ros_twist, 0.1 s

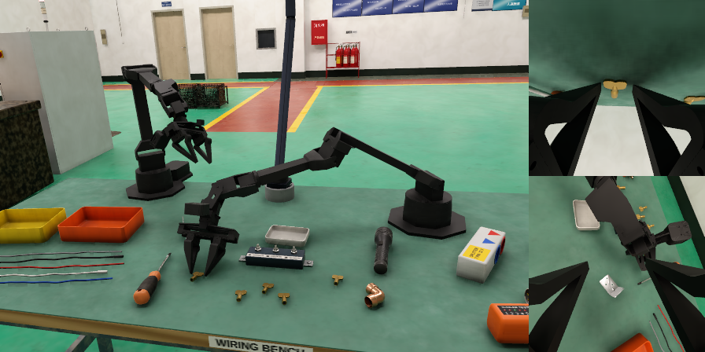R 306 -108 1069, 29 58 -76, 95 -5 32, 66. L 508 -18 865, 71 4 -71, -5 100 0, 36. Camera 1225 464 1391, -87 -37 -33, -37 93 -5

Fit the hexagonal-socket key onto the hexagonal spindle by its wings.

right_twist: {linear: {x: 0.000, y: 0.000, z: 0.000}, angular: {x: 0.00, y: 0.00, z: 0.00}}
right_gripper: {position: 0.066}
left_twist: {linear: {x: 0.001, y: -0.005, z: 0.001}, angular: {x: 0.00, y: 0.00, z: 0.00}}
left_gripper: {position: 0.037}
